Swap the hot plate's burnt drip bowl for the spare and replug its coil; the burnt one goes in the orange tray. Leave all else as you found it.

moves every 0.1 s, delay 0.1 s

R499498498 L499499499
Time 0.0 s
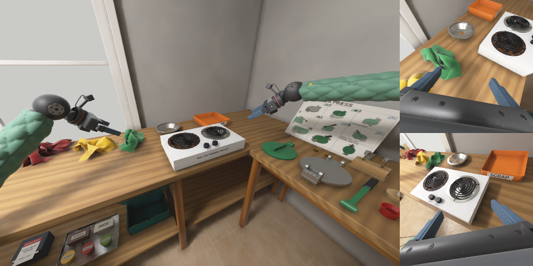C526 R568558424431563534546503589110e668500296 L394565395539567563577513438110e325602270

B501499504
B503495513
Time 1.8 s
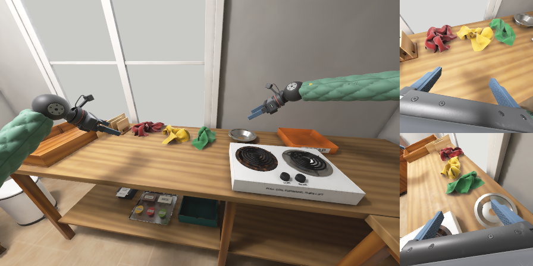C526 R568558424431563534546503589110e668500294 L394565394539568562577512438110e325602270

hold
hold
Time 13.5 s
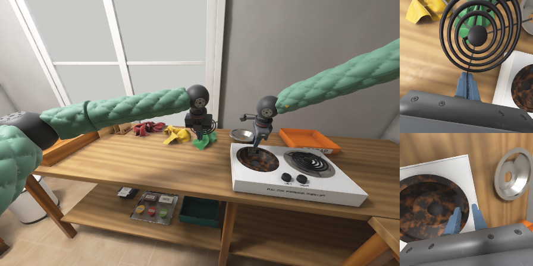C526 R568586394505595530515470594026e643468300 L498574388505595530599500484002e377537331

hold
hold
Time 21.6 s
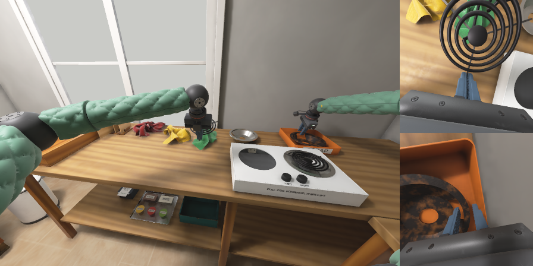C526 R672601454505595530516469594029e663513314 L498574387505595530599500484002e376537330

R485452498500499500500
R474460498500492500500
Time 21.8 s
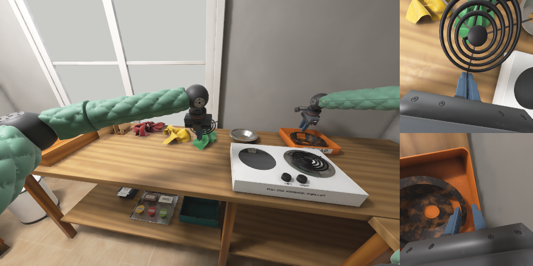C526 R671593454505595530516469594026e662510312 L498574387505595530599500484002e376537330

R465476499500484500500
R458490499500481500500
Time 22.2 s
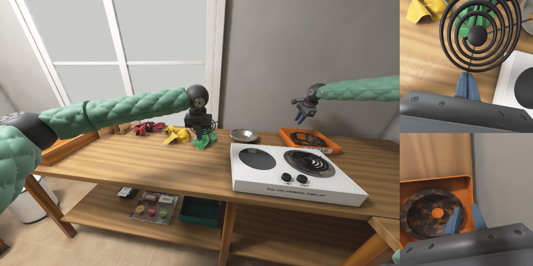C526 R657582454500595531498469595026e662506311 L498574388505595530599500484002e376537331

R447497498500480500500
R447497498500480500500
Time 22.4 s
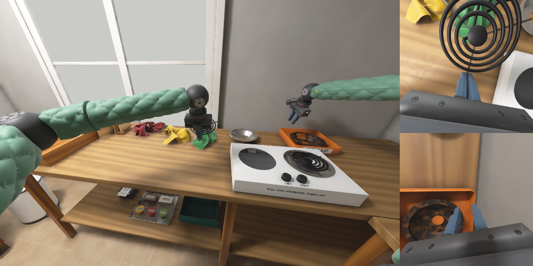C526 R646582454495595530484469594026e661506312 L498574388505595530599500484002e376537330

R448498498500480500500
R447498498500480501500
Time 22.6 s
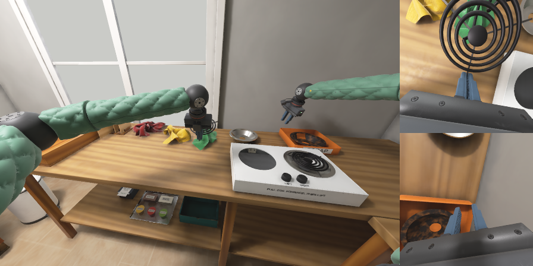C526 R635581454491595529471469591026e659505314 L498574388505595530599500484002e376537331

R448498498500481501500
R448498498500481500500
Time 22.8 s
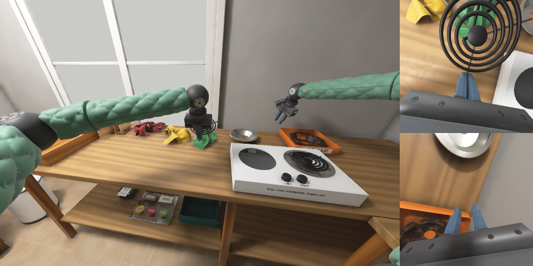C526 R624582454487595528458470585026e658505316 L498574388505595530599500484002e377537331

R448498498500480500500
R448497498500480501500
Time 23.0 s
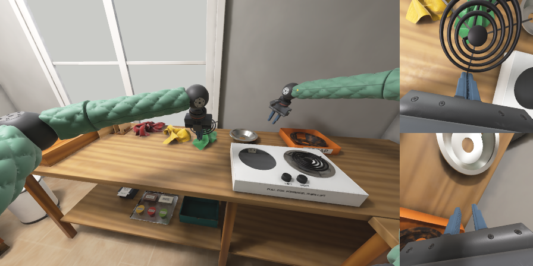C526 R613582454483595525446470579026e655504319 L498574388505595530599500484002e377537331

R449498498500481501500
R449498498500481500500
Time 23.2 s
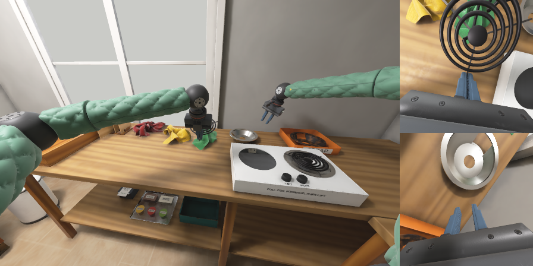C526 R603582454480595523435470570026e652503322 L498574387505595530599500484002e377537330

R447498498500480500500
R448498497500480501500
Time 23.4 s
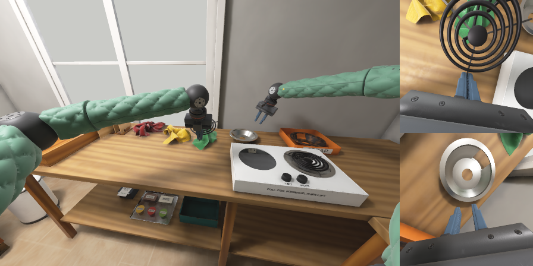C526 R592582454477595519426470560026e649502326 L498574387505595530599500484002e377537331

R449498497500480501500
R451498498500481500500
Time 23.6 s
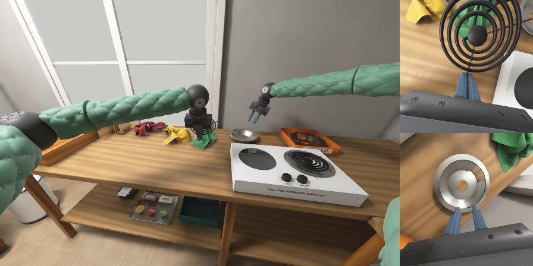C526 R581582454474595516418469549026e645501330 L498574387505595530599500484002e377537330

R453500498500481500500e474507529
R459505497500481500500
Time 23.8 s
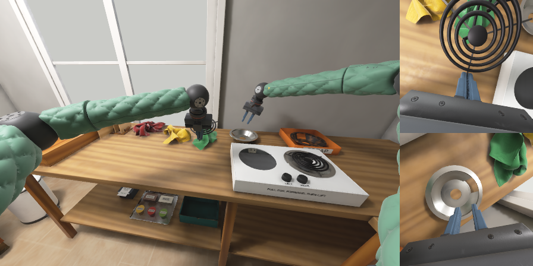C526 R570582454472595512412470537026e640501335 L498574387505595530599500484002e377537330

R467511497500483500500
R473518498500489501500
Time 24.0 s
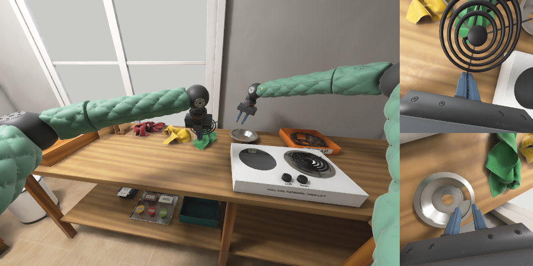C526 R562583453471595507408470524026e637502339 L498575387505595530599500484002e377537330

R480522499
R490520498
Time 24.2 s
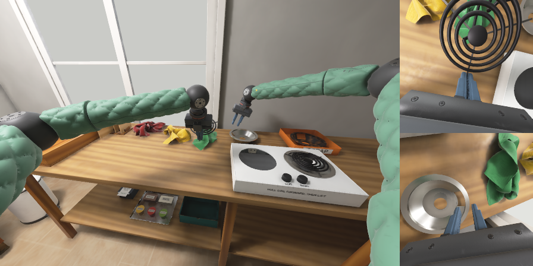C526 R556587453470595504406470515026e633504342 L499575387505595530599500484002e377537330

R496514498
R499506498
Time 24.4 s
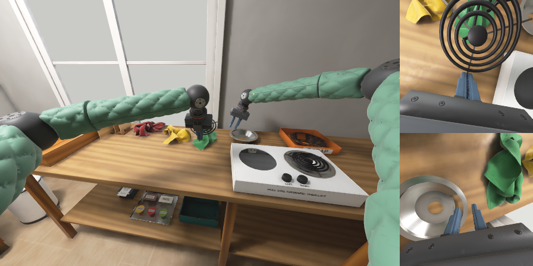C526 R553593453469595504406469515026e632505344 L499575387505595530599500484002e377537330

hold
hold
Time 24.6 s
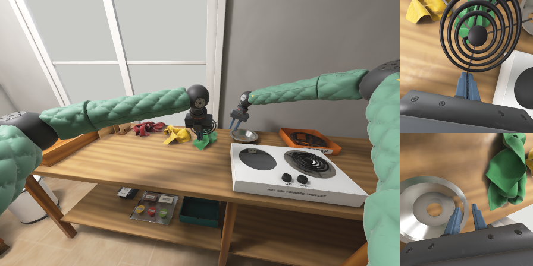C526 R553595453469595504406469515026e632506344 L499575387505595530599500484002e377537330

hold
hold
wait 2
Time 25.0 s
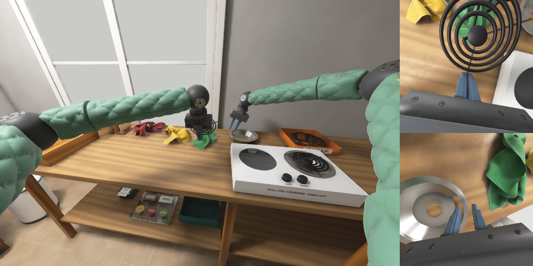C526 R553595453469595504406469515026e632506344 L499575387505595530599500484002e377537330

R500498500
hold
hold
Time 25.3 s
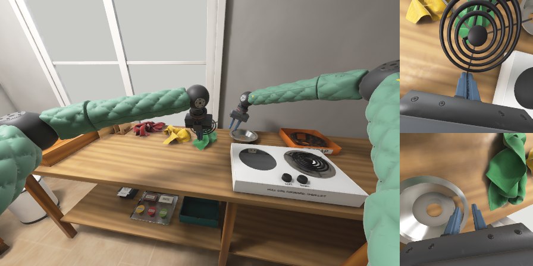C526 R553595453469595504406469515026e632506344 L499575387505595530599500484002e377537330

hold
R499505499
R499513501501500499500
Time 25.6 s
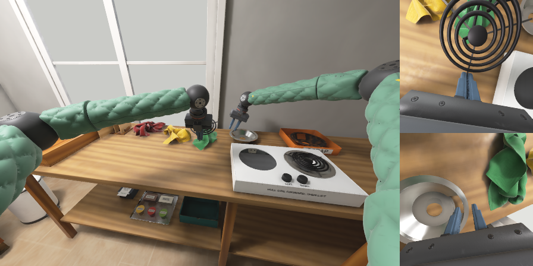C526 R553595453469595504406469515026e632506345 L499575387505595530599500484002e377537330

R498516501
R496513501
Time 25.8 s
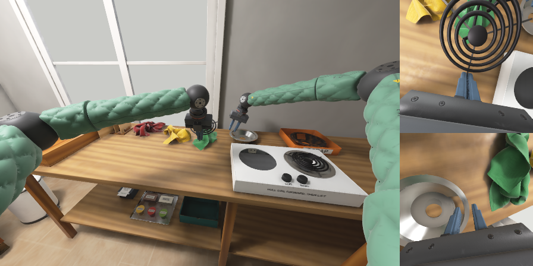C526 R553598454470595505406469515026e631507346 L499575387505595530599500484002e377537331

R496510500
R497507499
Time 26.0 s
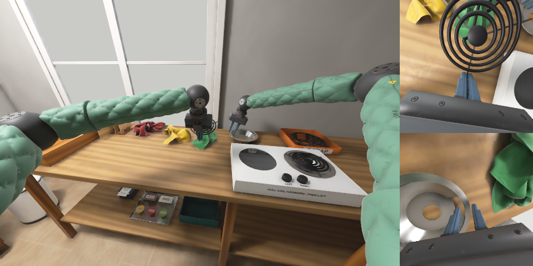C526 R552601454470595505406470515026e630508346 L499575387505595530599500484002e377537330

R498503498
hold
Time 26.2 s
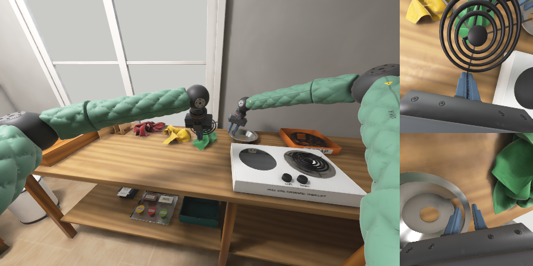C526 R552603454470595505406470515026e630509347 L499575387505595530599500484002e377537330

hold
R500497499500500500474
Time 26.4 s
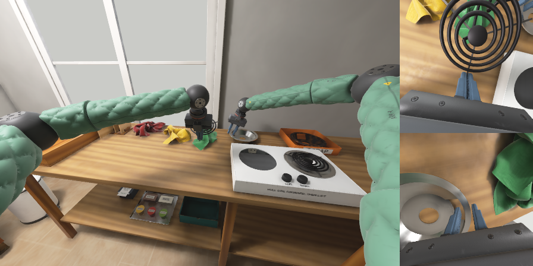C526 R551604454470595505406470515026e630509347 L499575387505595530599500484002e377537330

hold
hold
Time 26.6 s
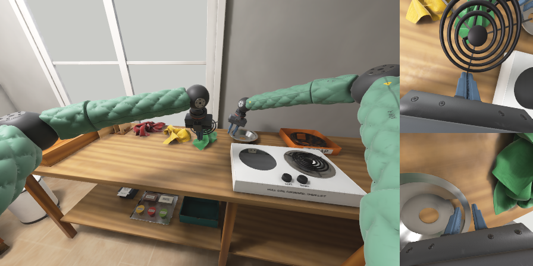C526 R552604454470595505406470515016e630509347 L499575387505595530599500484002e377537330

hold
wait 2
R500486499
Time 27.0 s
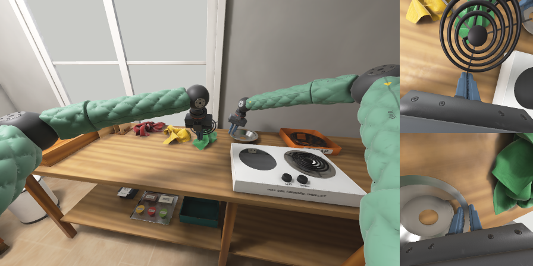C526 R552604454470595505406469515014e630509347 L499575387505595530599500484002e377537330

R499472498
R499456496
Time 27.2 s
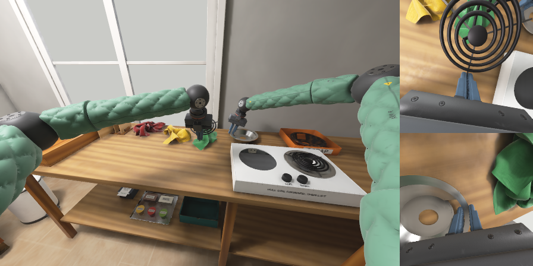C526 R552602454470595505406469515014e630508347 L499575387505595530599500484002e377537330

R499449493500501500500
R499453489500505500500
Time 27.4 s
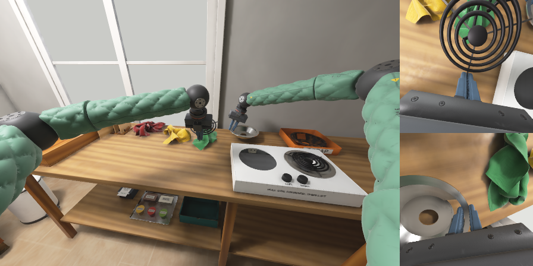C526 R551594454470595505406469515014e630505345 L498575387505595530599500484002e377537330

R499465485500509499500
R500477486500514499500
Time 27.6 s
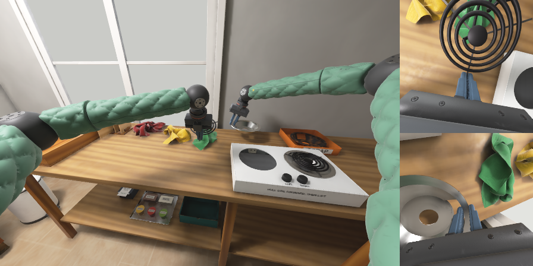C526 R551584452469595506407469518014e632501342 L499575387505595530599500484002e377537330

R501485487500518500500
R502491485500520500500e503492492
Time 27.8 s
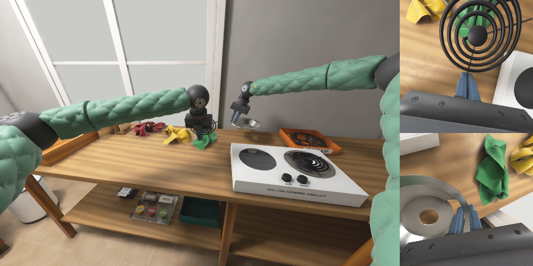C526 R551579449471595509409469527014e633497338 L499575387505595530599500484002e377537331

R503495482500520500500e503491491
R504497479500519499500
